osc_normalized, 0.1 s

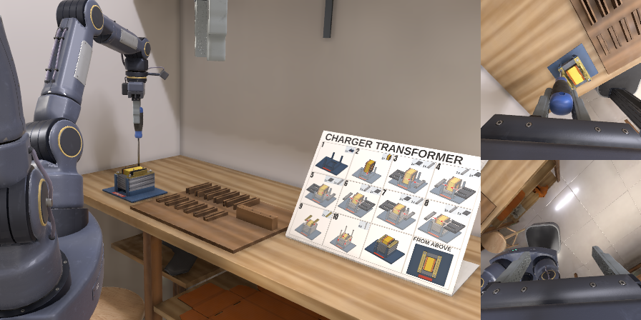R 346 -279 481, 0 0 -100, 0 -100 0, 110. L 247 661 238, -2 1 -100, -6 -100 -1, 31. Base. Camera 260 -889 493, 20 95 -25, 98 -20 3

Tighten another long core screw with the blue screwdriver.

[0.000, 0.000, 0.000, 0.000, 0.000, 0.000, -1.00, 0.006, 0.003, 0.000, 0.003, 0.000, -0.346, 0.60, 0.000, 0.000, 0.000]
